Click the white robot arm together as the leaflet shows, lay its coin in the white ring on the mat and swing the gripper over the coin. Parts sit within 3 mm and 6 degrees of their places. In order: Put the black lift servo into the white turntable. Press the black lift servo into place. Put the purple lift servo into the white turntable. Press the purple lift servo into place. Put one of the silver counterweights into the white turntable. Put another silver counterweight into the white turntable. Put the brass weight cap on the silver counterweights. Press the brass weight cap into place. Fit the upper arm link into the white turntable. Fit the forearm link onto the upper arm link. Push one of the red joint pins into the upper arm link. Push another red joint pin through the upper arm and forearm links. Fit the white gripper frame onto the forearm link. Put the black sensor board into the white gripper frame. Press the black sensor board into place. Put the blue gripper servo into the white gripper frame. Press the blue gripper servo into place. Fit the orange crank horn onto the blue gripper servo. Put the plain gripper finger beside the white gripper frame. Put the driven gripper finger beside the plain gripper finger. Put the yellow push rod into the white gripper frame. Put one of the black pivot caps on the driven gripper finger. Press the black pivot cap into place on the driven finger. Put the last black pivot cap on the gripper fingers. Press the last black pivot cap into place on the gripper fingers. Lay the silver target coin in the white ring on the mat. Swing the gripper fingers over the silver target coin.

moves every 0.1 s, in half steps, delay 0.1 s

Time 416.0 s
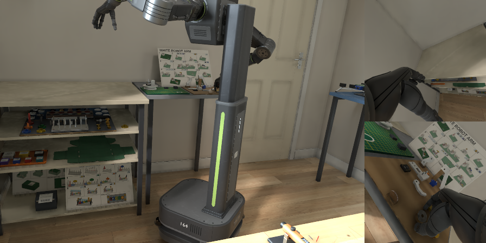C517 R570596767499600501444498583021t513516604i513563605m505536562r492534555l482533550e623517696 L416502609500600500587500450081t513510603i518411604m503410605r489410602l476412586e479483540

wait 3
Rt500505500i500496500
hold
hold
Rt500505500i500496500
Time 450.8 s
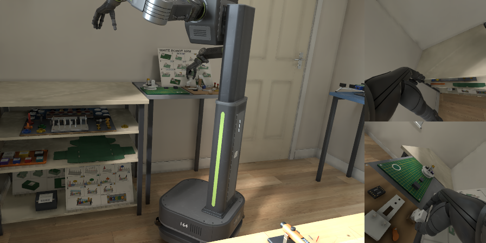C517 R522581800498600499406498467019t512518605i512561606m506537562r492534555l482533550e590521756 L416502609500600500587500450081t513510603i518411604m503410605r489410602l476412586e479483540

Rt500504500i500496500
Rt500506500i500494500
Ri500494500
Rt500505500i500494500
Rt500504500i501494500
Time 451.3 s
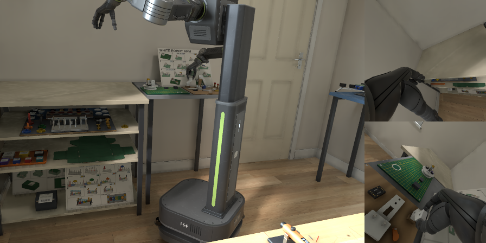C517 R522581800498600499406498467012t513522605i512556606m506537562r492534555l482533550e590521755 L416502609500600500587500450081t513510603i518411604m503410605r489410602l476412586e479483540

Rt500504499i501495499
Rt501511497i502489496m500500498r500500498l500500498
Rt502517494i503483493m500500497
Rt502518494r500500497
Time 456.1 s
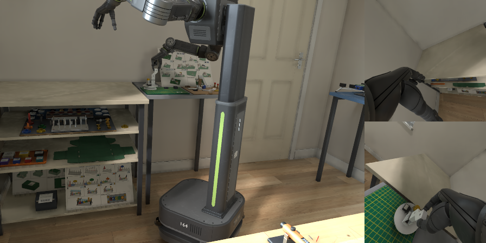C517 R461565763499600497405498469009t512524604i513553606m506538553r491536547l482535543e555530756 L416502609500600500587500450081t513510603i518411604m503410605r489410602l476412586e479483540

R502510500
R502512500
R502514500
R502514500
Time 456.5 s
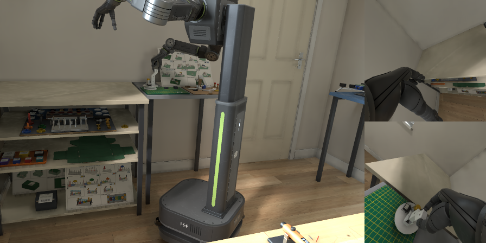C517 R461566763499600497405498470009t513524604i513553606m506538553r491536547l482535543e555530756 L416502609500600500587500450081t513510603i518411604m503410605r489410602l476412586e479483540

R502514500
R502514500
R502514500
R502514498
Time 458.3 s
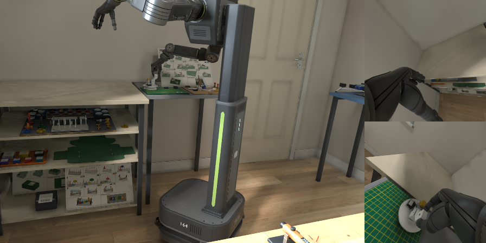C517 R461575763498600497405498470009t513524604i513553606m506538553r491536547l482535543e555532753 L416502609500600500587500450081t513510603i518411604m503410605r489410602l476412586e479483540

R498510498
R498512498
R496514498
R496516498
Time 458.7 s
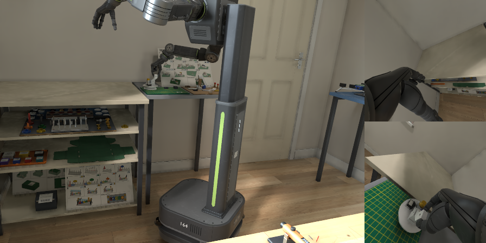C517 R461575762498600497405497470009t513523604i513552605m506538553r491536547l482535543e554532753 L416502608500600500587500450081t513510603i518411604m503410605r489410602l476412586e479483540

R496518498
hold
Rt503520494i503486495
hold
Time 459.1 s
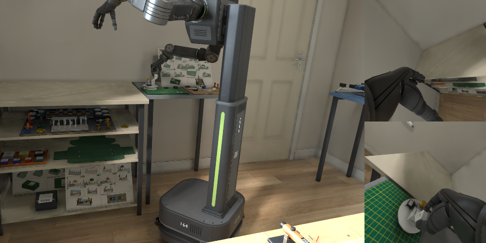C517 R460576762498600497405497470010t512521605i513550604m506538553r491536547l482535543e553532753 L416502608500600500587500450081t513510603i518411604m503410605r489410602l476412586e479483540

hold
R504504498
R508494499
R508494501
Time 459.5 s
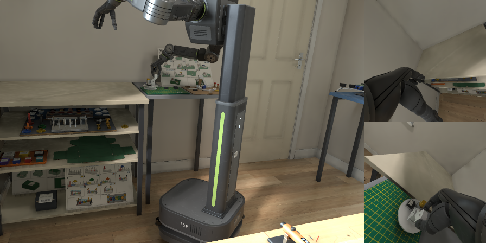C517 R461576763498600497405498470010t513522605i515550605m506538553r491536547l482535543e553533753 L416502609500600500587500450081t513510603i518411604m503410605r489410602l476412586e479483540

hold
R504496498500500500500
Rt503521493
hold
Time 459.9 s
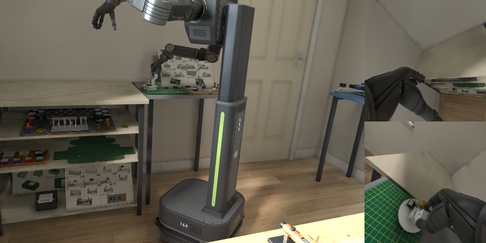C517 R461575763499600497405498470009t513523604i515552605m506538553r491536547l482535543e554532753 L416502609500600500587500450081t513510603i518411604m503410605r489410602l476412586e479483540

hold
R502502498t503519494i501483494
R500504498
R500508498
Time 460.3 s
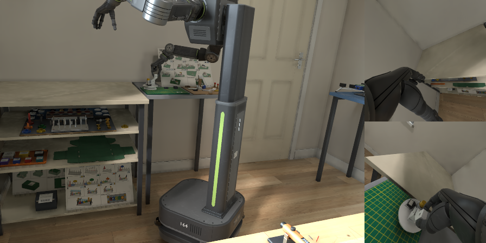C517 R461575763499600497405498470009t513524604i513553605m506538553r491536547l482535543e554532753 L416502609500600500587500450081t513510603i518411604m503410605r489410602l476412586e479483540

R498510498
R496512498
R496516498
R496518498
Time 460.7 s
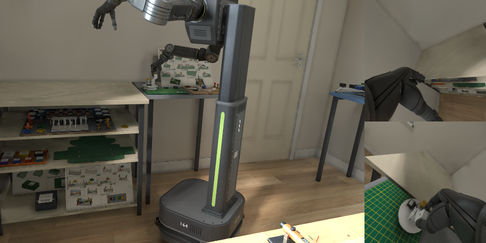C517 R461576762498600497405497470009t514523605i513552605m506538553r491536547l482535543e554532753 L416502609500600500587500450081t513510603i518411604m503410605r489410602l476412586e479483540

R496520498
R496520498i502486495
hold
hold
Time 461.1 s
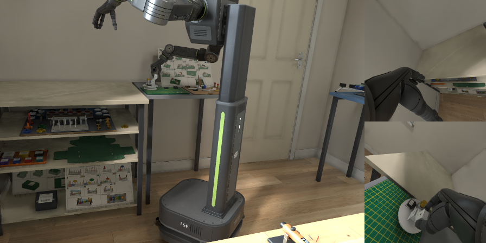C517 R460576762498600497405498470010t514521605i513550605m506538553r491536547l482535543e553533753 L416502608500600500587500450081t513510603i518411604m503410605r489410602l476412586e479483540

R498512498
R502502500
R506494501
R506492501
R506494501
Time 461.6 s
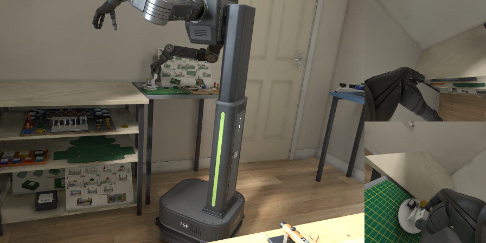C517 R460576762499600497405498470010t514522605i513551605m506538553r491536547l482535543e553533753 L416502609500600500587500450081t513510603i518411604m503410605r489410602l476412586e479483540

hold
hold
hold
Rt501519494i503483494
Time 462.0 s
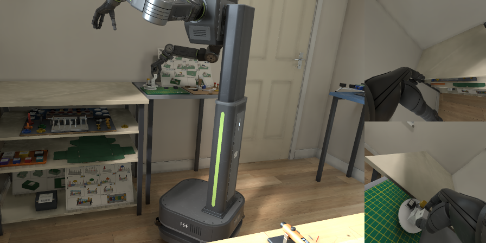C517 R461576762499600497405498470009t514524605i513553605m506538553r491536547l482535543e554533753 L416502609500600500587500450081t513510603i518411604m503410605r489410602l476412586e479483540

Rt502523492i504479492
Rt503533484i506470484r500500501
Rt504534483i506468482
R502502498t504535483i504466481r500501500
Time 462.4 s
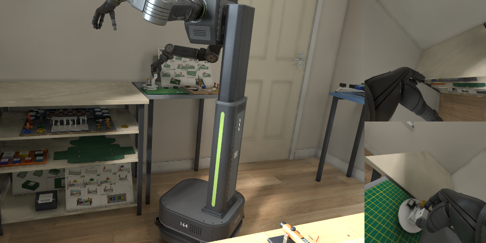C517 R461576763499600497405498470008t514524604i516553606m506538553r491536547l482535543e554532753 L416502609500600500587500450081t513510603i518411604m503410605r489410602l476412586e479483540

R500506498t504534483
R498510500
R498512500
R496514498
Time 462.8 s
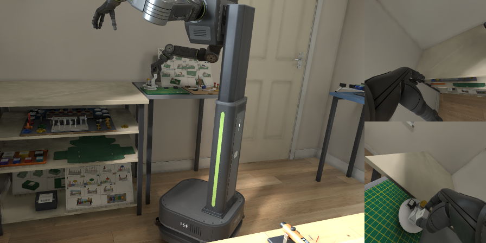C517 R461576762499600497405498470008t513525604i513552605m506538553r491536547l482535543e554533753 L416502609500600500587500450081t513510603i518411604m503410605r489410602l476412586e479483540

R496516498
Ri507468482
hold
Ri506470483
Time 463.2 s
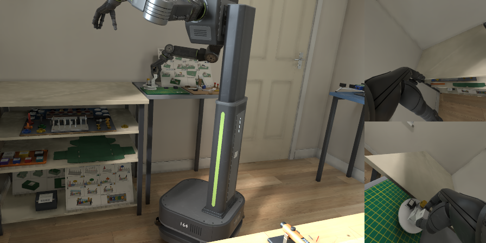C517 R460576762498600497405497470009t513523605i513551605m506538553r491537547l482535543e553533753 L416502608500600500587500450081t513510603i518411604m503410605r489410602l476412586e479483540

hold
hold
R500510498
R502506498
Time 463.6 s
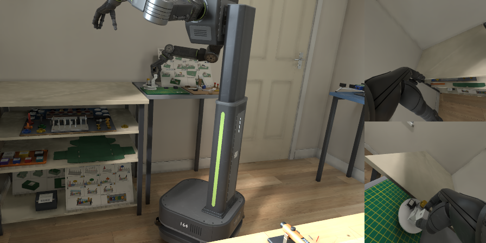C517 R460576762498600497405498470009t513523605i514550605m506538553r491537547l482535543e553533753 L416502608500600500587500450081t513510603i518411604m503410605r489410602l476412586e479483540

R502502498
R504498498
hold
R504498498
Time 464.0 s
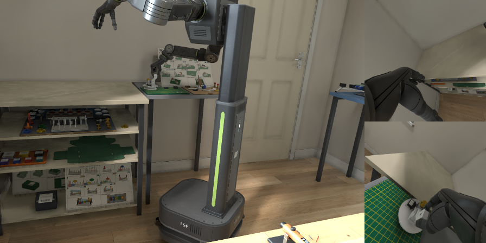C517 R460576762499600497405498470009t513523605i514550605m506538553r491537547l482535543e553533753 L416502609500600500587500450081t513510603i518411604m503410605r489410602l476412586e479483540

hold
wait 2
R502504498
R500508498t505537482
R498512498
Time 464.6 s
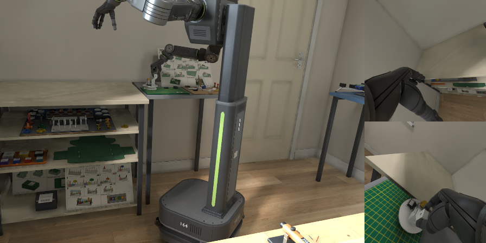C517 R461576762499600497405498470009t513523605i514551605m506538553r491537547l482535543e554533753 L416502609500600500587500450081t513510603i518411604m503410605r489410602l476412586e479483540

R498514498
R496518498
R496522498
R494524497
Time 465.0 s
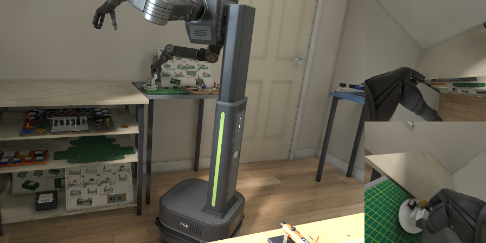C517 R460576762498600497405497470009t513523605i514550605m506538553r491537547l482535543e553533753 L416501609500600500587500450081t513510603i518411604m503410605r489410602l476412586e479483540

R494526497t504536483i506469482
hold
hold
hold
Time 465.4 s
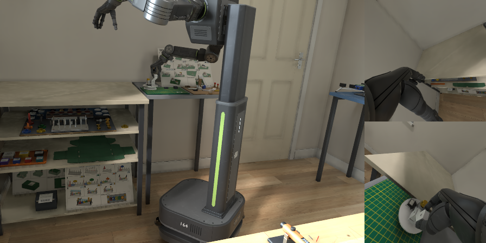C517 R460577762498600497405497470010t513521605i514548604m506538553r491537547l482535543e553533752 L417501608500600500587500450081t513510603i518411604m503410605r489410602l476412586e479483540

hold
R498522498
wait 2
R500514498
R502506496
R504500498
R504494498
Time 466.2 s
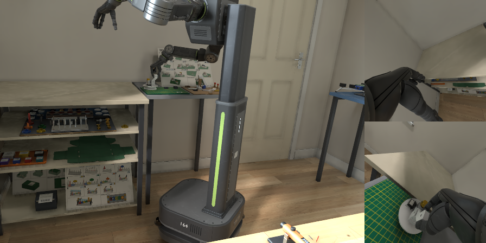C517 R460577762499600497405498470010t512520605i514548604m506538553r491537547l482535543e553533753 L416502608500600500587500450081t513510603i518411604m503410605r489410602l476412586e479483540

R504494498
hold
R504496498500500500500
hold
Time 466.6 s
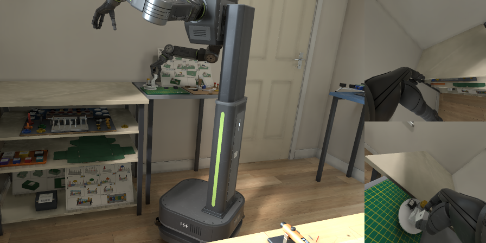C517 R460577762499600497405498470010t512521605i514548604m506538553r491537547l482535543e554533753 L416502609500600500587500450081t513510603i518411604m503410605r489410602l476412586e479483540

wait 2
Rt502520494i503484493
Rt500499500i500499500
Ri500501500
Rt500498500i499501500
Rt500499500i500501500
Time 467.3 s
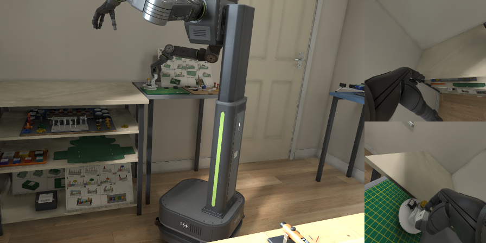C517 R460576762499600497405498470013t512519605i513551605m506538553r491537547l482535543e554533753 L416502609500600500587500450081t513510603i518411604m503410605r489410602l476412586e479483540

Rt500498500i500502500
Ri500505500m500498503r500498502l500498502
Rt501500500i500506500m500499503r500499503l500499502
Rt500502499m500498506r500498505l501498505
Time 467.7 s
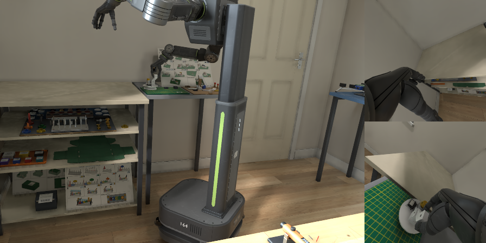C517 R460576762499600497405498470016t512517605i513553605m506538553r491536547l482535543e554533753 L416502609500600500587500450081t513510603i518411604m503410605r489410602l476412586e479483540

Rm499499506r500500504l500500503
R502494498t500502500m499500505r500500502
R502484498m500501504r500500502l500500501
R502472500t500502500m500500502l501500501
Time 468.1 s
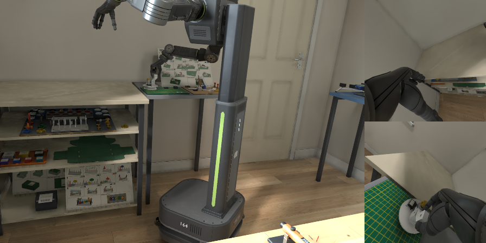C517 R460576762499600497405498470016t512519604i513558605m505536560r491535552l481534547e554533753 L416502609500600500587500450081t513510603i518411604m503410605r489410602l476412586e479483540

R502462500m500500501
R502464500r500500502l500500501
R502474500t500503500l500500501
Rt500501500l500500501
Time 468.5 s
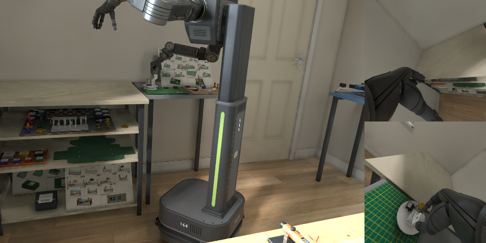C517 R460572762499600497405498470015t512520604i513558605m505536562r491534554l482533548e554532754 L416502609500600500587500450081t513510603i518411604m503410605r489410602l476412586e479483540

Rr500499501
Rt500499500
Rl500500501
hold
R508496503500502500500t500497500i499503500
R514488505500506500500
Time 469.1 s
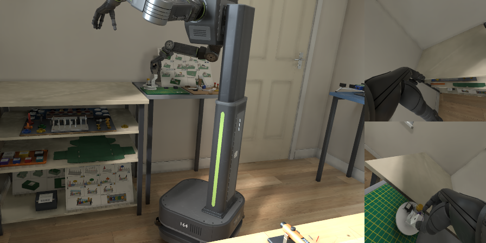C517 R460570762499600497405498470014t512520605i513558605m505536562r491534556l482533550e554531755 L416502609500600500587500450081t513510603i518411604m503410605r489410602l476412586e479483540

R533482515500512500500
R556480527500522500500i500501500l501499500
R582484544500536500500e584494502
R607488556500550500500
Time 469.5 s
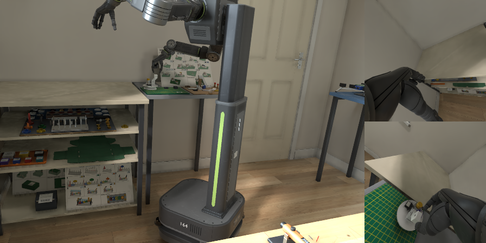C517 R464568764499600497403498475018t512518605i512561605m505536562r491534556l482533550e558531755 L416502609500600500587500450081t513510603i518411604m503410605r489410602l476412586e479483540

R622492566502560500500
R632496571502568498500
R632496573502572498500
R630498571502574498500e608488462
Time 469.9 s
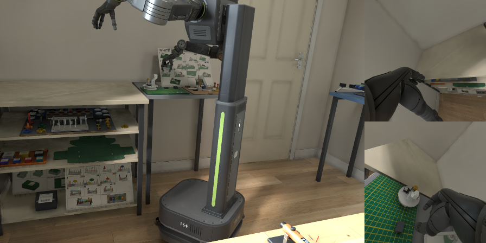C517 R481567773498600498400498504018t512518604i513561605m505536562r491533556l482532550e577529754 L416502609500600500587500450081t513510603i518411604m503410605r489410602l476412586e479483540

R626498570502576498500e593496451
R626500568502578498500e580504441
R626500568502578498500e568508436
R630500571502578498500e556512435
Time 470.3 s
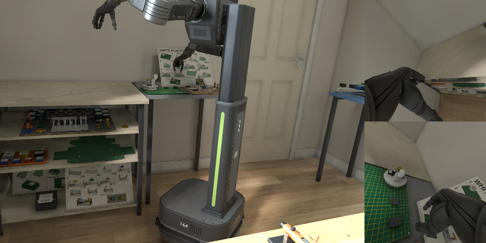C517 R501566784498600499410498543018t512518604i513561605m505536562r491533556l482532550e592527748 L416502609500600500587500450081t513510603i518411604m503410605r489410602l476412586e479482540

R632502571502576498500
R634504573502576496500
R630506571502570496500
R620508564502562496500
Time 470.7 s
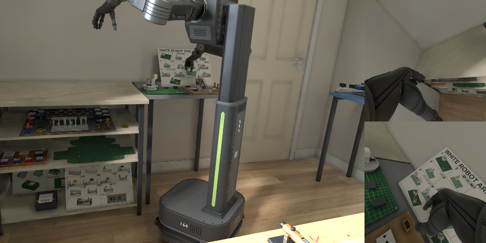C517 R520566795498600500434498575018t512518604i513561605m505536562r491533556l482532550e601529738 L416502609500600500587500450081t513510603i518411604m503410605r489410602l476412586e479482540

R605512554500550498500
R586518544500540498500
R565522534500528498500
R540526522500518498500
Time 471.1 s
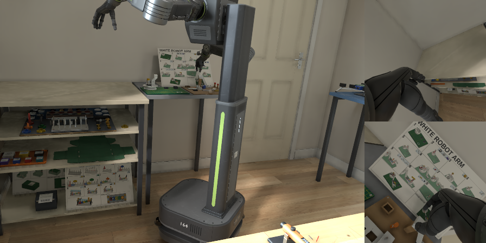C517 R537567804499600501459498591018t512518604i513561605m505536562r491533556l482532550e603530732 L416502609500600500587500450081t513510603i518411604m503410605r489410602l476412586e479482540

R523522512500510498500
R510516503
hold
hold
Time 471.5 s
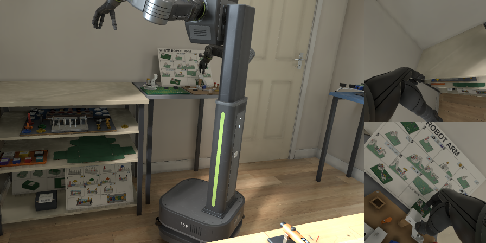C517 R542571807499600501466499594018t512518604i513561605m505536562r491533556l482532550e603531730 L416502609500600500587500450081t513510603i518411604m503410605r489410602l476412586e479482540

hold
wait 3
R502510502
R502522502
R500530502
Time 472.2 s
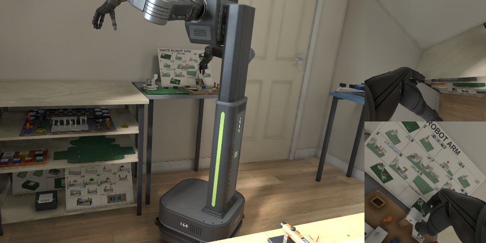C517 R542572807500600501466499594018t512518605i513561605m505536562r491533556l482532550e603532730 L416502609500600500587500450081t513510603i518411604m503410605r489410602l476412586e479482540

R500530502
R500522500
hold
hold
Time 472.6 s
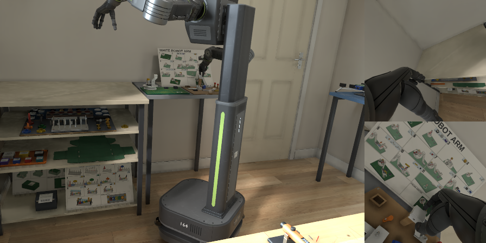C517 R542576807500600501466499594018t512518604i513561605m505536562r491533556l482532550e602533730 L416502609500600500587500450081t513510603i518411604m503410605r489410602l476412586e479482540

hold
hold
Rt500505500i500495500
hold
Rt500505500
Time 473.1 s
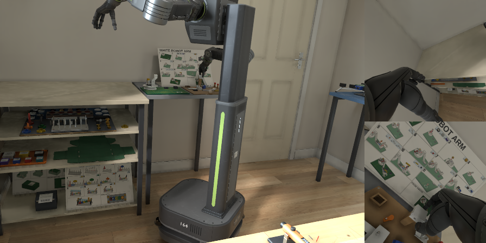C517 R542577807500600501466499594017t512518605i513561605m505536562r491533556l482532550e602533729 L416502609500600500587500450081t513510603i518411604m503410605r489410602l476412586e479482540

Rt500505500i500495500
Rt500504500i500495500
Rt500499500i500497500
Rt501506498i501494498r500500499
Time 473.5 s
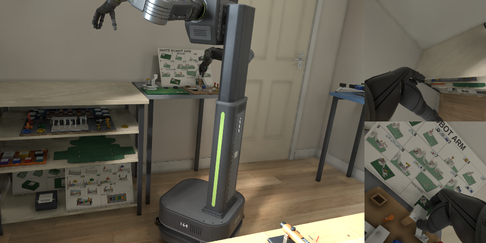C517 R542577807500600501466499594010t513523605i513556606m505536562r491533556l482532550e602533729 L416502609500600500587500450081t513510603i518411604m503410605r489410602l476412586e479482540

Rt501513496i502488496m500500498r500500498l500500498
Rt502519494i503484494m500500497r500500497
Rl501500498
Ri502484494m500500497r500500498l501501498
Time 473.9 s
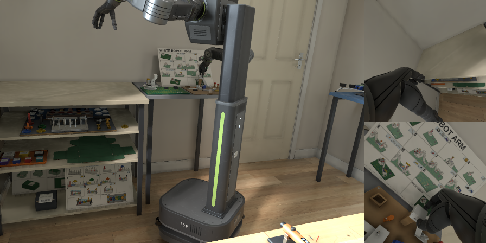C517 R542577807500600501466499594009t513524604i513554605m505536560r492533554l482533549e602533729 L416502609500600500587500450081t513510603i518411604m503410605r489410602l476412586e479482540

Rm500500497r500500498
Rr500500498l500500498
Ri502484495m500500497r500500498l500500498
hold
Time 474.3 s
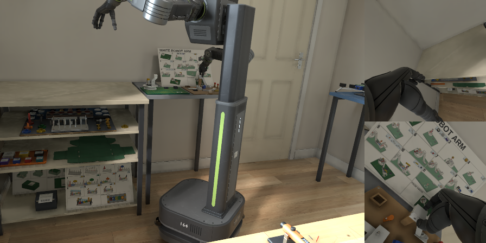C517 R542577807500600501466499594008t513524604i513554605m505536557r492533552l483533546e602533729 L416502609500600500587500450081t513510603i518411604m503410605r489410602l476412586e479482540

Rt502518494m500500498r500500498l500500498
hold
R502490500m500501498r500501498l500501498
R502476498
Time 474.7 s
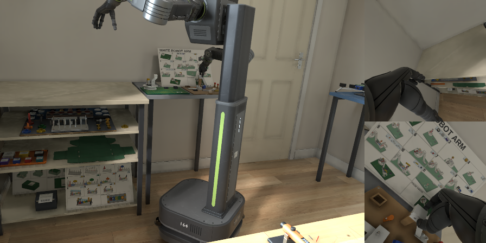C517 R542577807500600501466499594008t513525604i513555605m505536554r492533549l482533544e602533729 L416502609500600500587500450081t513510603i518411604m503410605r489410602l476412586e479482540

R502452498
R500428496
R483410488i503483494m500501500r500501499l500501500
R454400474e506472543
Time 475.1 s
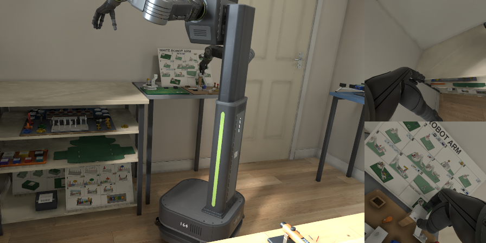C517 R542571807500600501467499594009t513525604i513555605m505537553r492534548l482534543e603532730 L416502609500600500587500450081t513510603i518411604m503410605r489410602l476412586e479482540

R416408454e501454572
R380428434e490434606
R361454420e470422624
R357476418t502517495r500501499e450404640
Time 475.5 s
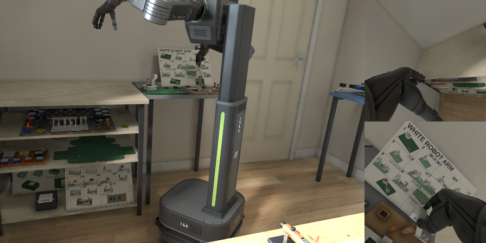C517 R532557801500600502466498594009t513525604i514555605m505538553r492535547l482535543e603526739 L416502609500600500587500450081t513510603i518411604m503410605r489410602l476412586e479482540

R365490421e427378652
R392496435498502500500e421372637
R422498450e419382609
R443498462e426402579
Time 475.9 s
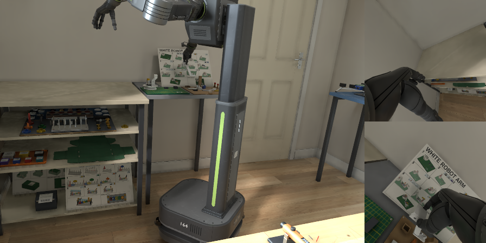C517 R509554789500600502466498594009t513525604i514555605m505538553r492536547l482535543e594510761 L416502609500600500587500450081t513510603i518411604m503410605r489410602l476412586e479483540

R453500469e428416561
R455500472e425424551
R450500473500504502500e417428544
R445498471e406432537
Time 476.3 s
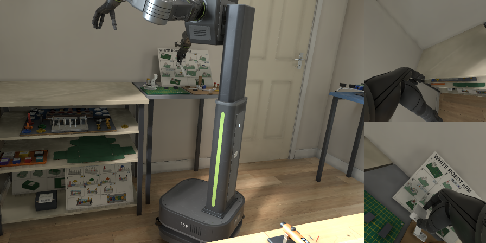C517 R499554783500600501467499594009t513525604i514555605m505538553r492536547l482535543e582497773 L416502609500600500587500450081t513510603i518411604m503410605r489410602l476412586e479483540

R437498466e395436530
R433498463e391438524
R431498463e386448513
R418500456e371452504
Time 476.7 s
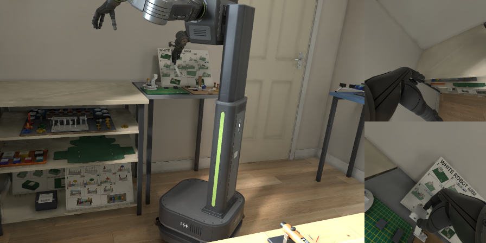C517 R490555777499600501468499595009t513525604i514555605m505538553r492536547l482535543e566488778 L416502609500600500587500450081t513510603i518411604m503410605r489410602l476412586e479483540

R399508444e348462490
R389520439e341474477
R395532440500502498500t503517494e349482465
R420544454e375490462
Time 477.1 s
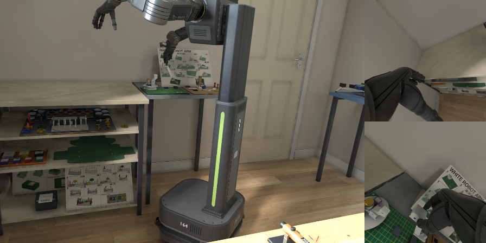C517 R475556770500600501468499595009t513525604i514555605m505538553r492536547l482535543e545481778 L416502609500600500587500450081t513510603i518411604m503410605r489410602l476412586e479483540

R449554469e411500467
R473552483
R491544493
R498530498
